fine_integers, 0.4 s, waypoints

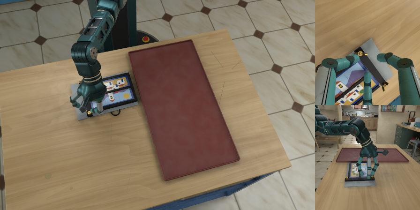R 406 -417 41, -12 -28 -95, -98 -14 16, 48, tips 0 -30 152, 29 17 152, -29 17 153. Base. Camera 907 -517 1028, -32 29 -90, 58 81 5
40650,-41684,4123,21688,-18353,1389,4792,0,-3003,15182,2882,1664,15238,-2899,1674,15270,0,0,0

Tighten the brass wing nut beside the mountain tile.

41029,-42296,4212,21698,-18355,1444,5226,0,-3658,15290,2871,1700,15232,-2927,1681,15277,7,2,3
